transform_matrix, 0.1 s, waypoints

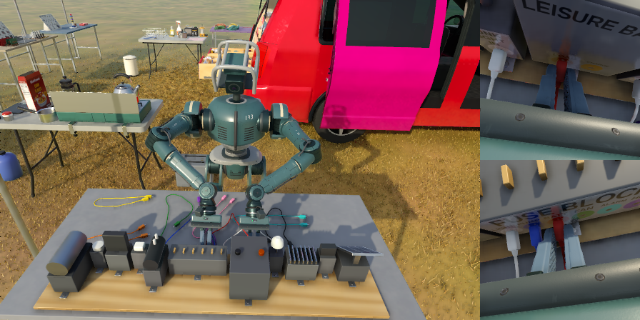R 637 -98 52, 63 -1 -78, -1 -100 1, 12. L 641 81 52, 63 0 -78, 0 -100 0, 12. Base. Camera 1385 19 894, -85 0 -52, -1 100 2
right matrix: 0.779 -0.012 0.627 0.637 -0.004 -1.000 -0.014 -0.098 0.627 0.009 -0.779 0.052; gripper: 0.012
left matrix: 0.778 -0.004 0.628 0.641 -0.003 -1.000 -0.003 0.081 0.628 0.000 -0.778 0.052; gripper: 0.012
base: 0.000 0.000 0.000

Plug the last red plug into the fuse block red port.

right matrix: 0.749 -0.020 0.662 0.637 -0.015 -1.000 -0.012 -0.100 0.662 -0.001 -0.750 0.052; gripper: 0.000
left matrix: 0.744 -0.004 0.668 0.641 0.002 -1.000 -0.007 0.081 0.668 0.007 -0.744 0.052; gripper: 0.000
base: 0.001 0.000 0.000
